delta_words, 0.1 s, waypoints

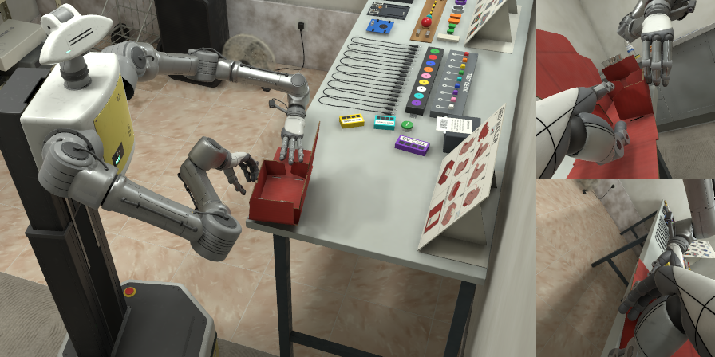R -131 1377 1510, 35 93 -14, 38 0 93, 47, tips 13 19 134, 25 82 136, 7 82 136, -11 82 132. L -8 1413 1665, -21 88 -43, -5 43 90, 70, tips 25 -77 113, 36 -158 101, 6 -168 108, -25 -164 95. Base. Camera 2240, -3 67 74, 100 4 0

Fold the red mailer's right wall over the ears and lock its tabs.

R right 2 near 2 tipaway 0 open 1t500500500i500500500m500500500r500501500 L down 3 tipright 1 open 1t500500499i500501500m500500500r500502504 B500500500
